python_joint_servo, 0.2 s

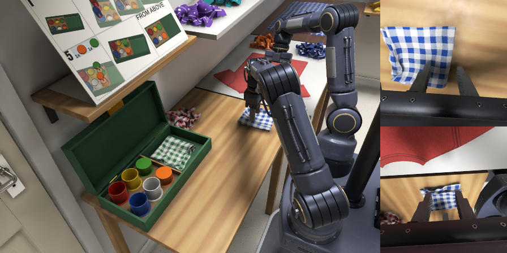R joints -8 17 -54 88 18 86 -137, 371 -398 119, 0 44 -90, -100 -1 0, 41. L joints -48 52 6 76 -17 68 62, 377 -182 65, 0 -4 -100, -1 100 -4, 45. Torso joints 331. Base. Camera 93 744 802, 42 -65 -64, -87 -49 -8
right.servo_j([-0.142, 0.297, -0.941, 1.543, 0.313, 1.502, -2.398])
right.gripper.move(0.041)
left.servo_j([-0.845, 0.906, 0.110, 1.322, -0.295, 1.185, 1.081])
left.gripper.move(0.045)
torso.move(0.331)
base.move(0.000, 0.000, 0.000)

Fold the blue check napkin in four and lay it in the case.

left.servo_j([-0.833, 0.923, 0.107, 1.367, -0.299, 1.104, 1.084])
